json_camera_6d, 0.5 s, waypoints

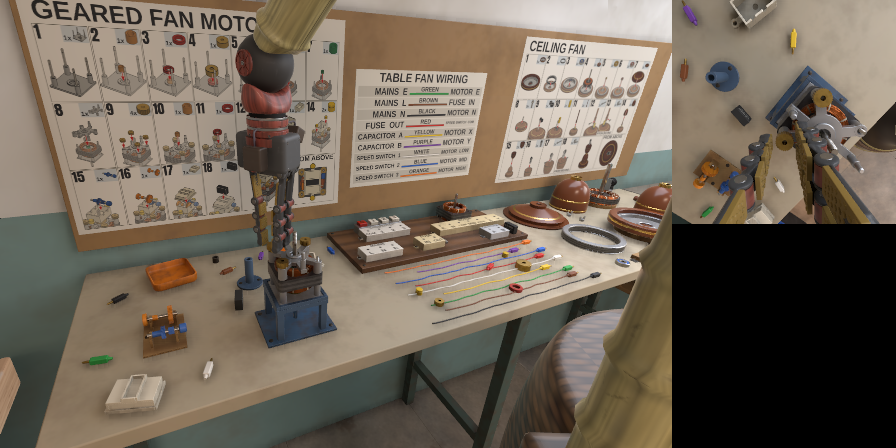R -113 20 648, -4 91 41, 91 20 -36, 25. Camera 459, 4 -91 -41
{"arm": {"position": [-0.113, 0.020, 0.648], "rotation": [0.408, -0.356, 0.841, 0.912, 0.196, -0.359], "gripper": 0.025}}

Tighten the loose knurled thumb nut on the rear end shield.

{"arm": {"position": [-0.112, 0.022, 0.649], "rotation": [0.649, -0.283, 0.706, 0.760, 0.287, -0.584], "gripper": 0.011}}
